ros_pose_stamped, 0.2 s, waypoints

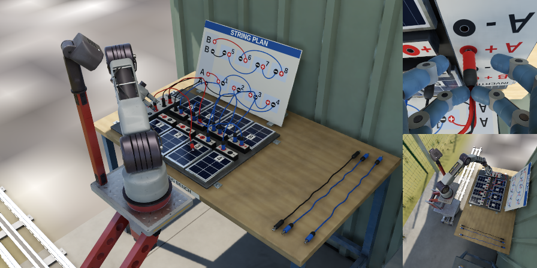R 712 594 95, 58 -4 -81, 7 100 0, 43, tips 18 -29 147, 18 30 147, -18 8 142, -18 -8 142. Camera -415 -1007 1267, 55 60 -58, 71 -70 -6
pose: {position: {x: 0.7119, y: 0.5938, z: 0.0952}, orientation: {x: 0.035, y: 0.952, z: -0.009, w: 0.305}}
gripper: {position: 0.0433}
thumb: {thumb_x: 0.0184, thumb_y: -0.0293, thumb_z: 0.1467}
index: {index_x: 0.0184, index_y: 0.0300, index_z: 0.1469}
middle: {middle_x: -0.0184, middle_y: 0.0085, middle_z: 0.1421}
ring: {ring_x: -0.0184, ring_y: -0.0075, ring_z: 0.1423}

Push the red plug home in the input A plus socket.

pose: {position: {x: 0.7129, y: 0.5927, z: 0.0806}, orientation: {x: 0.035, y: 0.952, z: -0.011, w: 0.304}}
gripper: {position: 0.0431}
thumb: {thumb_x: 0.0184, thumb_y: -0.0292, thumb_z: 0.1467}
index: {index_x: 0.0184, index_y: 0.0299, index_z: 0.1466}
middle: {middle_x: -0.0184, middle_y: -0.0097, middle_z: 0.1322}
ring: {ring_x: -0.0184, ring_y: 0.0097, ring_z: 0.1327}
